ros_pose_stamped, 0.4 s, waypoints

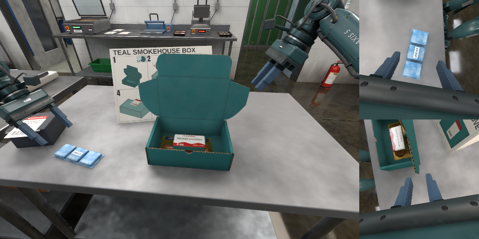R 599 -192 214, -1 48 -88, 100 1 -1, 28. L 459 408 99, -13 -57 -81, -98 21 0, 76. Base. Head 5 36. Camera 117 7 412, 81 7 -58, 8 -100 0
right_pose: {position: {x: 0.5985, y: -0.1919, z: 0.2137}, orientation: {x: -0.682, y: -0.689, z: -0.170, w: 0.177}}
right_gripper: {position: 0.0282}
left_pose: {position: {x: 0.4588, y: 0.4081, z: 0.0985}, orientation: {x: 0.597, y: -0.742, z: 0.192, w: 0.238}}
left_gripper: {position: 0.0764}
base: {forward: 0.0000, left: 0.0000, turn_left: 0.000}
head: {pan: 0.084, tilt: 0.620}

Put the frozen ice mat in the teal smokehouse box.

right_pose: {position: {x: 0.5984, y: -0.1917, z: 0.2138}, orientation: {x: -0.682, y: -0.689, z: -0.170, w: 0.177}}
left_pose: {position: {x: 0.4563, y: 0.3760, z: 0.0213}, orientation: {x: 0.594, y: -0.744, z: 0.191, w: 0.239}}
base: {forward: -0.0001, left: 0.0001, turn_left: 0.000}
